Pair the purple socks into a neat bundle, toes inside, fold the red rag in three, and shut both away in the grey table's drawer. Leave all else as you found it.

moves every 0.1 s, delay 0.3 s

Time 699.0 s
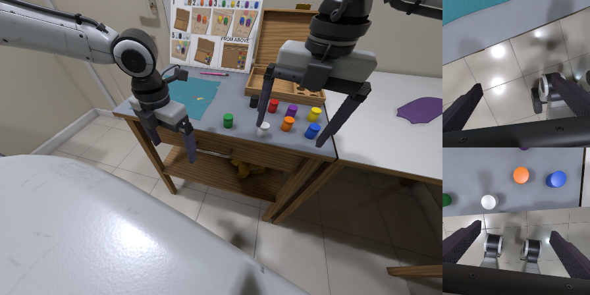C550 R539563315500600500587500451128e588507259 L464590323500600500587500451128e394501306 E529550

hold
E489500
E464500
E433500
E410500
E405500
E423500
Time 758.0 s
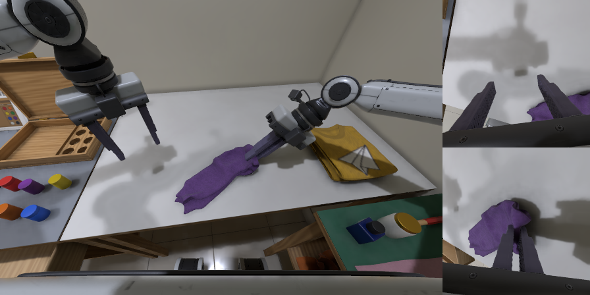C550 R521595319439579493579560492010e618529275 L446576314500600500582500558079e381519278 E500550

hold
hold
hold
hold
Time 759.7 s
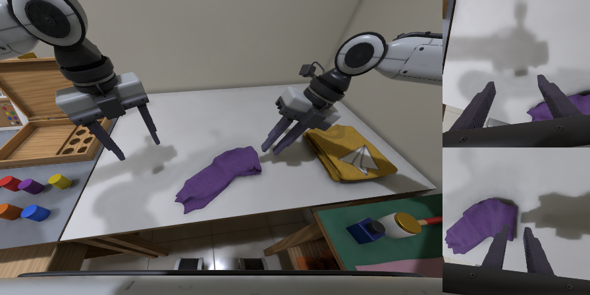C550 R535585320467594497594533494028e617518275 L446576314500600500582500558079e381519278 E500550

R500500500
hold
hold
hold
hold
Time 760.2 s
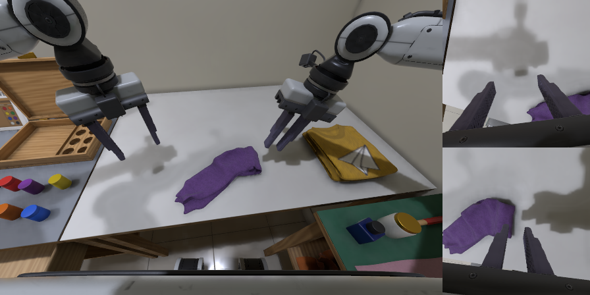C550 R536582321472596497596527494028e614514276 L446576314500600500582500558079e381519278 E500550

R499501500
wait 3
R505498498500497499504 L506501499
R511497496501494497508 L514503498
R519496493502491496500e506495491 L525505496
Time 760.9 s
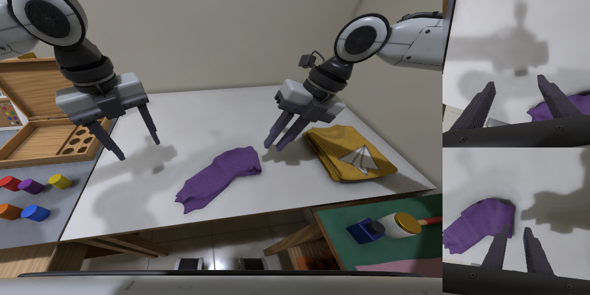C550 R536582320472596497596528494028e614514277 L446576314500600500582500558079e381519278 E500550

R526494490502487495512 L533507495
R531493488502485494500 L538508494
R532493489503484494503 L541509494
R532493488503484493500 L541509494
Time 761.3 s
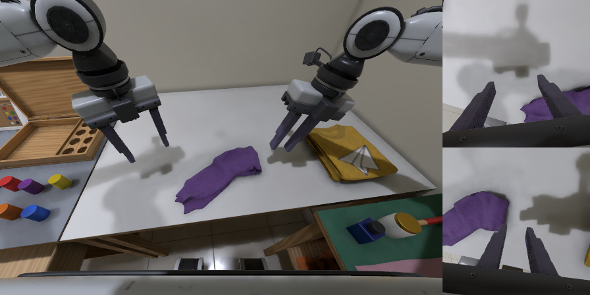C550 R542581318477597496597523505040e616513274 L454577313500600500582500558079e385519281 E500550

R532492488503484493504 L541508494e531495519
R532492488503484493500 L541508494
R532493489503484493500 L541508494
R529494490502484494500 L537511494
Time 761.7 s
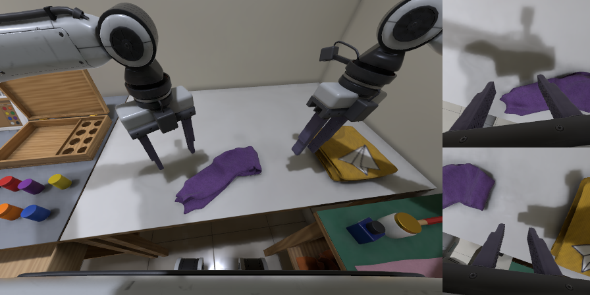C550 R556577313487599497595513530047e621514267 L472581310500600499582501558079e397518291 E500550

R524494492502483495500 L531514495
R516496494501484496500 L521518497
R509498497500485497500e502498495 L512521499
R504499499500489499500 L505518499
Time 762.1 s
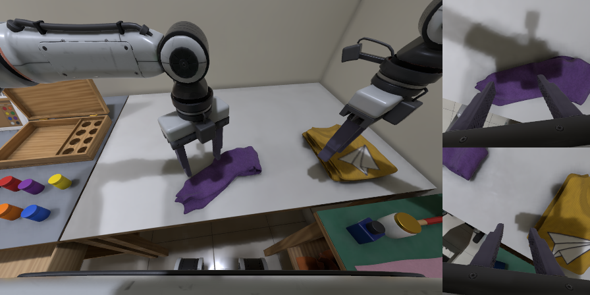C550 R569574308497600499585503553047e626515259 L489586307499600500582501558079e413517298 E500550

R501499500500493500500 L501513500
R500500500500496500500 L500506500
hold
hold
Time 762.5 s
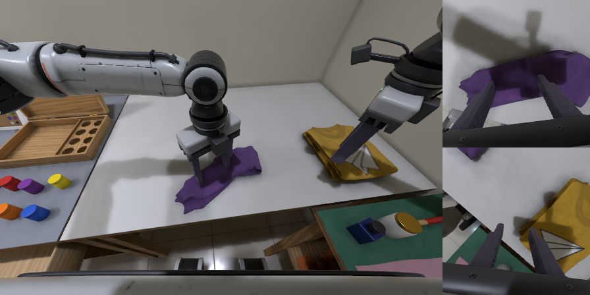C550 R573573307500600500573500568047e628515256 L493593307500600500582501558079e419521301 E500550

hold
L500509500
L500516500
L500514500
L500508500500500500490
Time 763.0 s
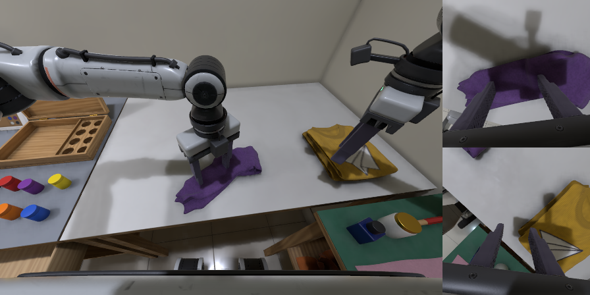C550 R573573307500600500571500570047e628516256 L493595307500600500582500558079e419523301 E500550

L502505502500500500490
L505505504500500501490
L506505505
L506504504499500501490
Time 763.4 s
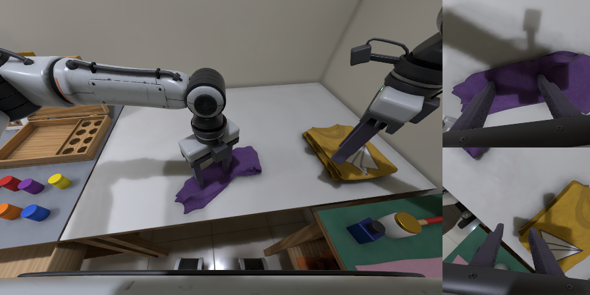C550 R573573307500600500571500570047e628516256 L494599307501600500582499558079e419525302 E500550

L506504505499500501490
L506504505499500501490
R500500500 L507504505499500501490e510498502
L507504505499500501490
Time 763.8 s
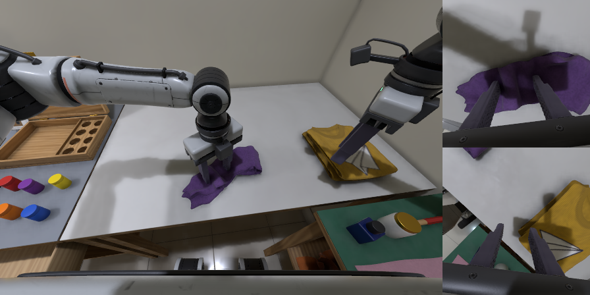C550 R573573307500600500571500570047e628516256 L496599309501600501582499558061e421525302 E500550

L507505505500500501490
L506505504500500501490
L503504503499499501490
L501504501499499501490
